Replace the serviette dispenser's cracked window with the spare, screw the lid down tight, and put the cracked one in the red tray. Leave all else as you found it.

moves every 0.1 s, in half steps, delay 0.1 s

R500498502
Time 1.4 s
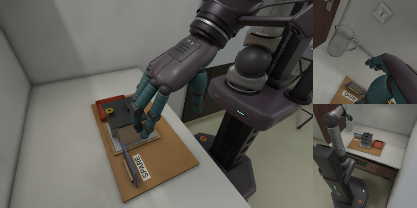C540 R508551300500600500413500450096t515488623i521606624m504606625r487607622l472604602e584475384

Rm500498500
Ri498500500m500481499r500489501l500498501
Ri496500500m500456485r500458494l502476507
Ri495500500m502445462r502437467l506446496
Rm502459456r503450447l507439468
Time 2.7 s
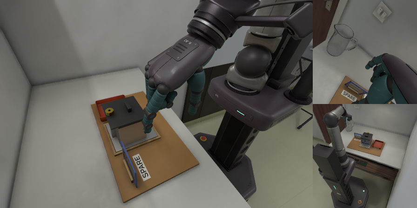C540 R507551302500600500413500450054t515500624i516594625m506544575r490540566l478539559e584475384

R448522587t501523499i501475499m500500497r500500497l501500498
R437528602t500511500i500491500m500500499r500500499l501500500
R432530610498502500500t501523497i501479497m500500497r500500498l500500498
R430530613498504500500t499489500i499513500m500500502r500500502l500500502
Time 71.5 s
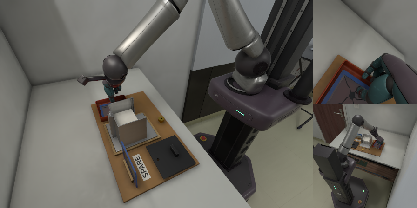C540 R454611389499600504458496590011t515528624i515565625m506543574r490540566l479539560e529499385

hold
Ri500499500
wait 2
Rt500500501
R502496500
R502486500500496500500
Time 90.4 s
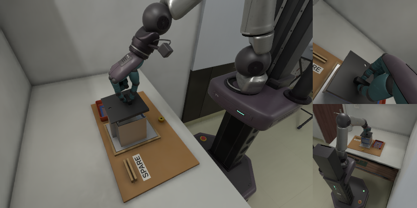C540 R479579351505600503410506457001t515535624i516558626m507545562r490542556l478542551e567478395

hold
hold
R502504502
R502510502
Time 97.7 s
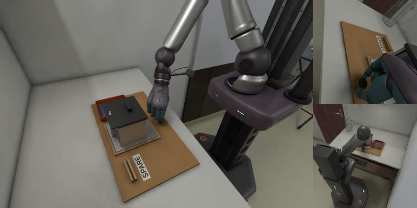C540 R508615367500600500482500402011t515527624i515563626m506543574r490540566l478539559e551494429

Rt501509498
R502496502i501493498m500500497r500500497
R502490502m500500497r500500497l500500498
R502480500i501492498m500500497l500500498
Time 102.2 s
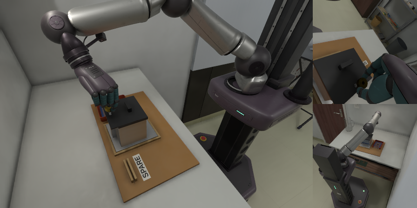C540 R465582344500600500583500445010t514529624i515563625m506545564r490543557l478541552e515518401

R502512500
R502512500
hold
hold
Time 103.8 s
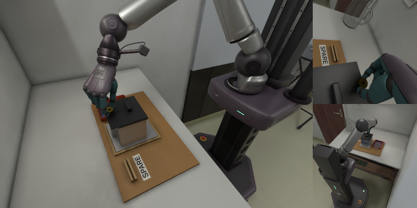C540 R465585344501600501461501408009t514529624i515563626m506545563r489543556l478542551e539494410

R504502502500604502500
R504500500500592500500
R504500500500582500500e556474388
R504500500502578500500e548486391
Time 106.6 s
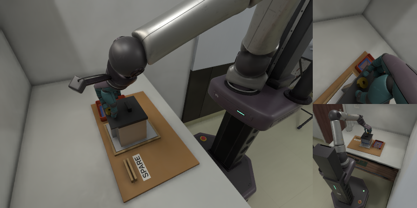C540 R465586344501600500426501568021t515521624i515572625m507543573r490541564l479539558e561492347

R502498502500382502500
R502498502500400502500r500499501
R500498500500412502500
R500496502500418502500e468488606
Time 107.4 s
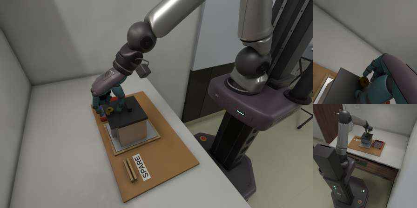C540 R466586344500600502409501460021t515521624i515572625m507543574r490540566l478539559e557482382

R498496500496412500500
R500496500496404500500
R500496502496390500500
R500494502498376500500
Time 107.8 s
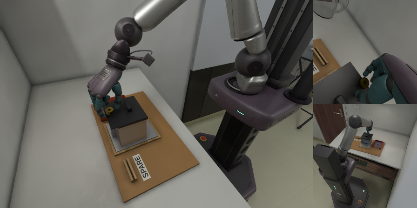C540 R466586344500600501442501419021t515521624i515572625m507543574r490540566l478539559e547487401

R500496502498368500500
R500498504498364498500
R502500504498364498500
R502500504500364498500
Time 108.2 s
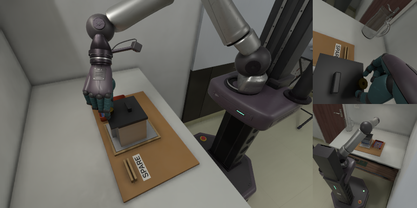C540 R465586344499600500516501401021t515521624i515572625m507543574r490540566l478539559e531501413

R502500502500364498500
R502500502502370498500t500505500i500495500
R502500502502388496500
R504500502502414498500t500505500i500495500
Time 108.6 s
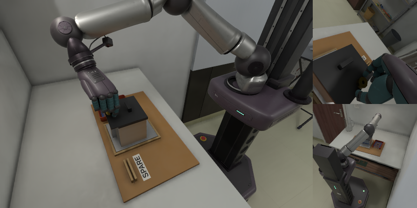C540 R465586344499600499581500441018t515524624i515570625m507543574r490540566l478539559e516517405

R504500502502450498500t500504500i500495500
Rt500504500i500495500
R502498500502494498500t499504500i500495500
R502498500t499500500i500499500
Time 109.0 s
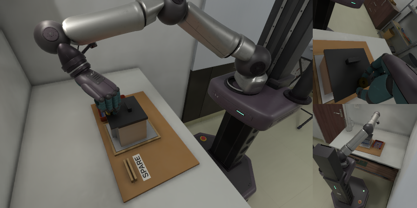C540 R465586344500600499595500467011t515528624i515565626m507543574r490540566l478539559e512523397

Rt501505499i501494499m500500499r500500499
Rt501510497i502489497m500500497r500500497l501500498
R502500500500522500500t501515495i502486495
R502498500500548500500t501514496m500500497r500500497l501501497
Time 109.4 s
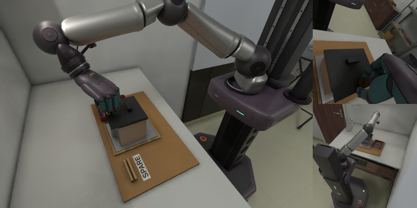C540 R465586344500600500595500467009t515529624i516563626m507543573r490540564l479539558e511523396

R502498502500584502500t501515496i502486496m500500497r500500497
R502498502500610502500m500500497r500500497l501500498
R502498502500628500500i502486496m500500497r500500497l500500498
R502498500498634500500m500500497r500500497l500500498
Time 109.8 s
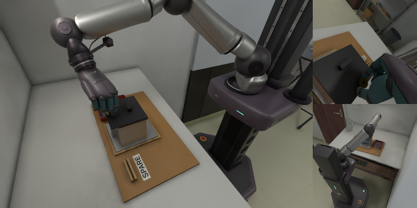C540 R465586344499600500567501426009t515530624i515563626m507543569r490540561l479540556e516517405

R502498500498636500500
R502498500498636500500t502515496m500500497r500501497l500501498
R502498500500636500500
R504498500500634502500
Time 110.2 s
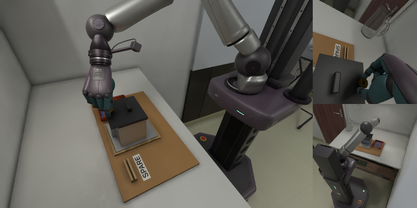C540 R465586344501600500494500400009t514529624i515563625m507543566r490541558l479540553e531501413

R504498502500624502500t503515496m500501498r500501499l500501498
R504500502500610502500
R502500502500598502500
R504498500502588502500m500501499r499501499e562464386
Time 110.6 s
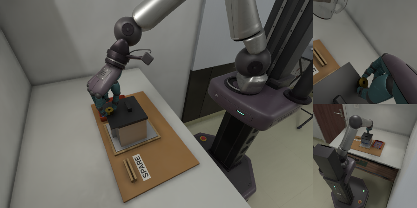C540 R465586344501600500429501429009t514530624i515563625m507544563r490542557l478542551e547487402

R504498500500582502500
R504498500500576502500e548486393
R504498500500576500500e541496395
R502498500502578500500e535504400
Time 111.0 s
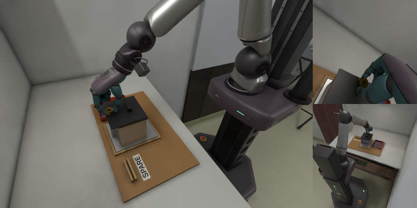C540 R465586344500600499404500471009t515530624i515564626m507545563r490542556l478542551e556482383

R502498500502580500500
R502498500504584500500
R502498500504598500500
R502498500504616500500
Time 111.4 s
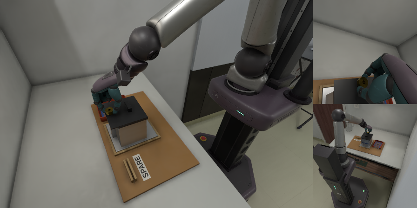C540 R465586345501600499402501518009t515530624i515564626m507545563r490542556l478542551e562483367

R502498500504628500500
R502496500504634500500
R502498500502636500500
R502498500502636500500
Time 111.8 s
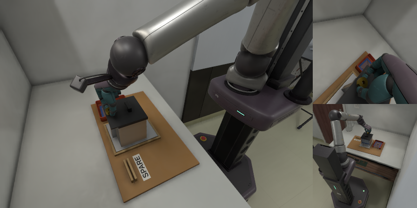C540 R465586345500600499441501580009t515530624i515564626m507545563r490542556l478542551e561491348

R502498500502636500500e413590450
R502498500502634498500t502511497i502488496r500501500
R502498500500618498500t501504499i501495499
R502498500500596496500t500499500i500501500r500499500
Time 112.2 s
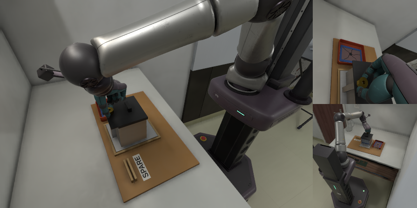C540 R465586344499600500517500599009t515530624i515564625m507545563r490543556l478542551e548506338

R502496500500540498500t500497500i500503500r500499500
R502498500500480498500t501495500i500505500
R504496500500424498500t501492500i500508500m500499505r500499502l500499501
R504498500500390500500t500494500i500506500m500499506r500499506l501498505
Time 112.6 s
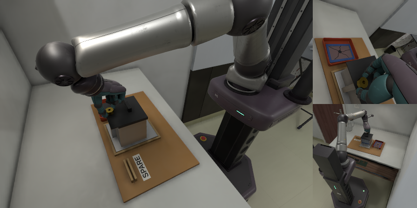C540 R465586344500600500534500594016t516526624i515568626m507545563r490542556l478542551e540512338

R502498500500372500500i500503500m499500506r500499505l500499504
R502498502500366500500m499500506l500500504
R502498502502362500500m500499505r500500502l500499504
R502498502502362500500m500499504r500500502l501499504
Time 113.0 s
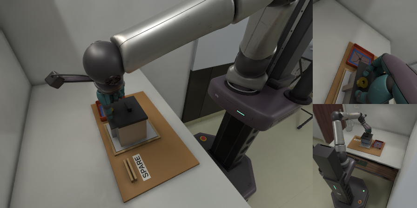C540 R465586345500600499463501593022t515521624i515573626m506544571r490541561l478540556e554499341

R502500500500362500500m500500502r500500502
R502500500500366500500t500501500r500500502
R502498500500380502500r500500502
R502498500500396502500r500500502
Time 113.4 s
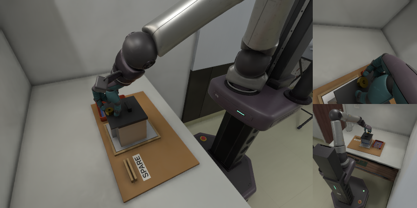C540 R465586344502600500407501537022t515521624i515573626m506544574r490540564l479539559e563487355

R502496500498408502500
R502498502498416502500
R500496504498420502500e464494608
R500496504500422502500
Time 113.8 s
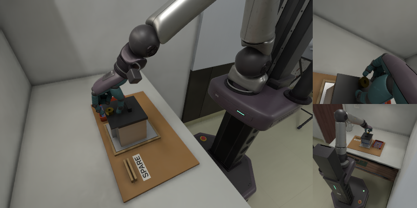C540 R466586344501600501401501484021t515522624i515573626m506544574r490540566l479539559e560482373

R500496504500422502500e457510605
R498496502498418500500e448520611
R498494500498412500500
R498496500496406500500
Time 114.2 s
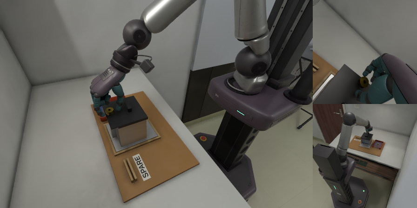C540 R466586344501600502420502441021t515522624i515573626m506544574r490540566l479539559e553483391

R500494502496392500500
R500496502496378500500
R500496502496368500500
R500498502498366500500
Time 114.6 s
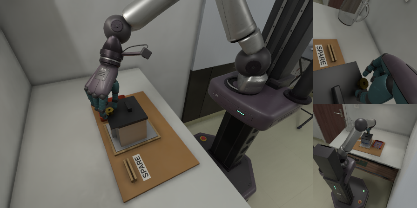C540 R466586344500600501472501404021t515522624i515573626m506544574r490540566l479539559e540492409

R500498504498364498500
R502498504500364498500
R502500504500364498500
R502502502500368498500t500505500i500494500
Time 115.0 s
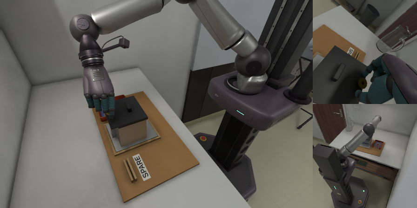C540 R465585344499600500550501413021t516522624i515573626m506544574r490540566l479539559e523509412

R504500502502384498500
R504500502502406498500i500493500
R504498502502442498500t499504500i500493500
Rt499504500i500494500
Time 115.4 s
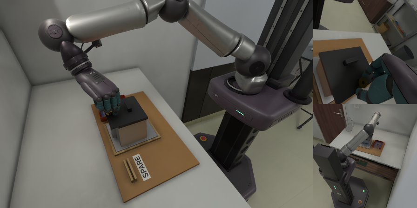C540 R465586344499600499592500462013t516526624i515566626m506544574r490540566l479539559e513521400

Rt499504500i500493500
Rt500503499i500494498
R502500500t501508497i502489496m500500498r500500498l500500499
Rt502513496i503485494m500500497r500500497l501500497
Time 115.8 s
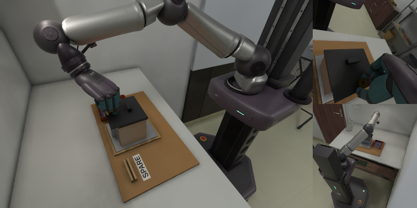C540 R465586344500600499595500468010t515528625i515563626m506544574r490540566l479539559e512523397

Rt501514496i502485495m500500497
R502498502500506500500i502485495m500500497r500500497l501501497
R502498502500528500500m500500497r500500497
R500498502500558500500m500500497l500500498
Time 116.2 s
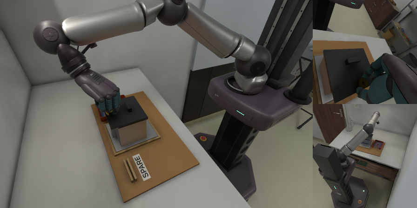C540 R465586344500600500594500466009t515529624i515562625m506544570r490540562l479540556e511523397

R500498502500592500500m500500497r500500497l500500498
R500498502500616500500
R502498502500630500500m500500497r500501497l500501498
R502498502500636500500
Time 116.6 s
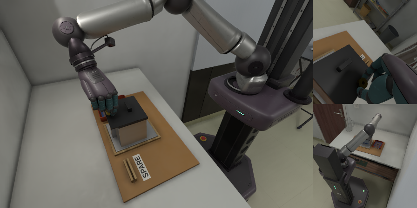C540 R465586344500600500564500423009t514529624i515562625m506544567r490540559l479540553e517517406

R502498502498638502500m500500497l500501498
R502500502498638502500
R502500502498638502500t503513496m500501498r500501499l500501499
R502500502500634500500
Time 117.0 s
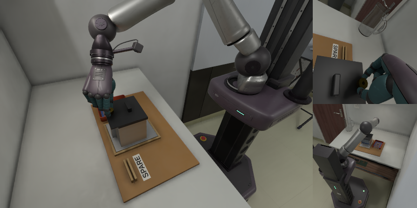C540 R465586344500600500488501401009t514529624i515562625m507544564r490541557l478541551e532500413

R504500502500620502500
R504500502500606502500r499501499
R504500502500594502500
R504498502500586502500e560466386
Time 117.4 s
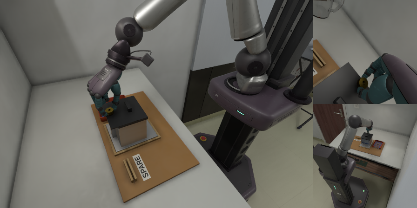C540 R465586344501600500427501432010t514529623i515563625m507545563r490542556l478542551e547486401

R504498502500580502500e554478390
R504498500500578500500e548490393
R504500500500578500500e541498395
R504500500502580500500
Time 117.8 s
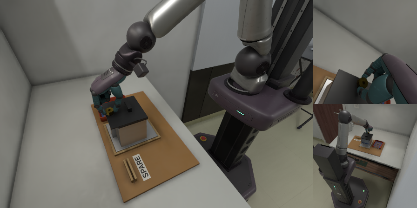C540 R465586344501600499404501473009t515529623i515563625m507545563r490543556l478542551e557482382

R504500500502582500500
R504498500502588500500
R504498500502604500500e514534391
R504498500504620500500
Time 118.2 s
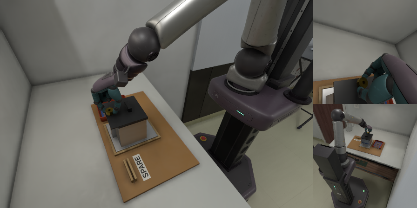C540 R465586345501600499403501523009t515530623i515563625m507545563r490543556l478542551e562483364

R502498500504632500500
R502498498504636500500
R504498498502636500500
R504500498502636500500
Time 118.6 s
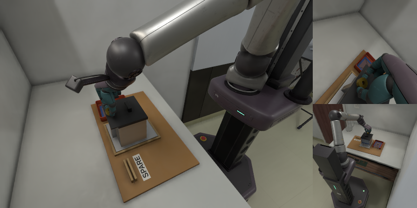C540 R465586345500600500446501584010t515529623i515563625m507545563r490543556l478542551e560493346

R504500498500636500500
R502500498500630498500t502508498i502490497
R502500498500614498500t500502500i500498500
R502498498500580498500t500498500i500501500
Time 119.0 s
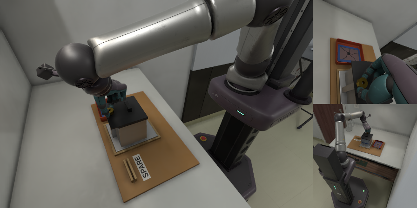C540 R465586345499600500522500598010t515529623i515563626m507545563r490543556l478542551e547508337

R502498500500522498500t500496500i499503500
R502500500498462498500t500493500i500508499m500500501r500500501l500500501
R504500500498412500500i500508499m500498504r500500503l500498504e562444502
R504498500500384500500m500498508r500499503l500499503
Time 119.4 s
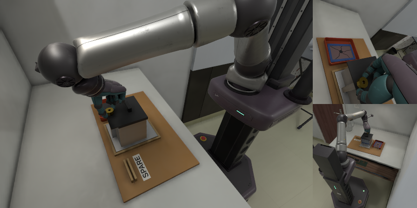C540 R465586344500600500530500595018t515524624i515569625m507545563r490542556l478542551e541513337

R502496502500370500500i500502500m500498508r500498506l501498505
R502498502502364500500m500500506r500499504l500500503
R500498502502364500500t500500501m500501504r500500504l500501503
R502500500500362502500r500500502l501500502
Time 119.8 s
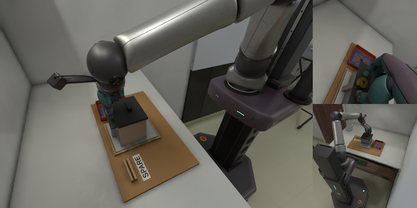C540 R465586344501600500457500590021t515522624i515573625m507543572r490541562l478540557e556499341

R502498500500362502500i500499500r500500502l501500501
R504498500500368502500r500500502
R504498502500384502500r500500502l500499501
R502498502500402502500
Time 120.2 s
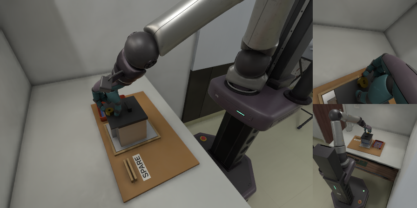C540 R465586344501600500405501533021t514522625i515572625m507544574r490541565l478540558e563487356

R500498502498412502500r500499501
R500496502498418502500l501500501e466486608
R500496504498420502500
R500494504500422502500e458502607
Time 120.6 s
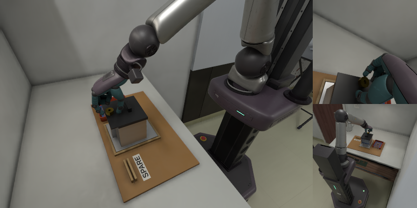C540 R466587344501600501402501480021t514522625i515572625m507544574r490540566l479539559e559482374

R500496504500420500500e454512607
R500496502498416500500
R500496500496412500500
R500494500496404500500
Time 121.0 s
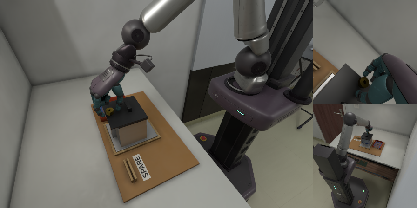C540 R466587344501600502422502437021t514522625i515572625m507544574r490540566l479539560e552483392

R500494500496388500500
R500496502498376500500e408584584
R498496504498368500500
R500498504498364500500
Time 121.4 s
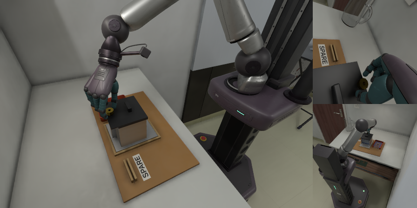C540 R465586344500600501477501403021t514522625i515572625m507544574r490540566l479539560e539494410

R502498504498364498500
R502500504500364498500
R502500502500364498500
R502502502502372498500t501506500i500496501
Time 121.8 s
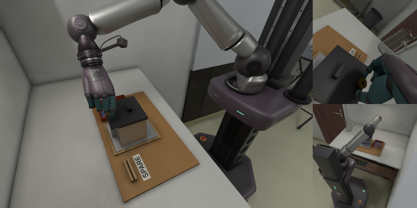C540 R465585344499600500555500416021t514522625i515572625m507544574r490540566l479539560e522510411

R504502500502390498500
R504500500502418498500t500506500i500495500
R504500500502452498500t500505500i500493500
Rt500505500i500493500
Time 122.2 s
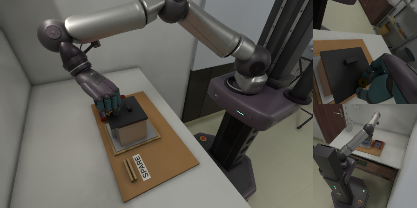C540 R465586344500600499593500463013t515528625i515568626m507544574r490540566l479539560e512522399

Rt500500499i501493500
Rt500503499i501495499
Rt500509497i501491497m500500499r500500498l500500499
Rt501516496i502487495m500500497r500500497l500500497
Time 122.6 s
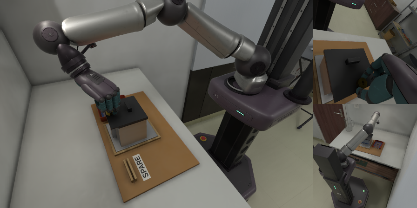C540 R465586344500600499595500468011t515528625i516563626m507544574r490540566l479539560e512523396

Rt501517495i502485495
R502498502500512500500t501521493i503480493m500500497r500500497l501500497
R502498502500538500500t502522493i504479492m500500497r500500497
R502498502500570500500t502522493i504479492m500500497l501501498
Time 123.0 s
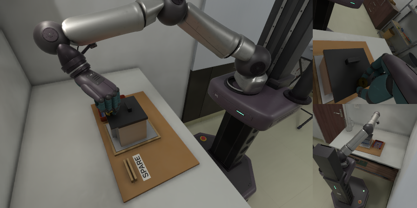C540 R465586344500600500593500464009t515530624i515563625m507544571r490540563l479539556e512523396

R502498500500600500500m500500497r500500497l500501498
R502498500500622500500
R502498500500632500500t505522493m500500497r500501497l500500498
R502498500500636500500
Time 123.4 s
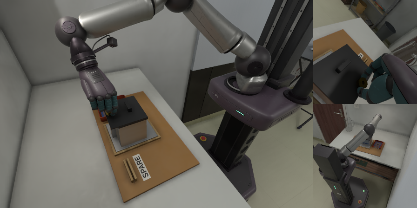C540 R465586344500600501558500419008t513530624i517562626m507544567r490540560l479540554e518515407

R502498502498636502500m500500497r500501498l500501498
R504498502498638502500
R504498502500638502500
R504500502500630502500t506523492m500501498r500501499l500501499
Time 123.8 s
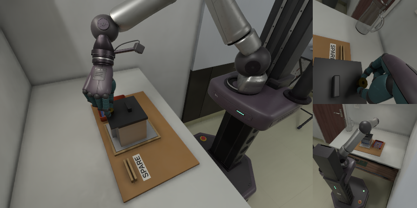C540 R465586344500600501482501402008t514530624i517562625m507544564r490541557l478541552e533499413

R504500500500616502500
R504500502500602502500
R504498500500592502500r499501499
R504498500500586502500e558470390
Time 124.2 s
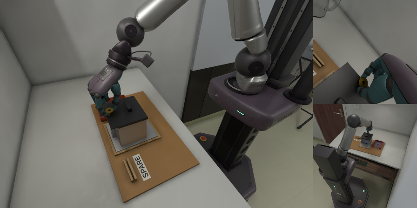C540 R465586345501600501424501435009t514530624i517563626m507545562r490542557l478542551e548486399

R504498500500580502500t506521493r500501499
R504498500500576500500e543492397
R504498498500578500500e539500395
R504500498500580500500
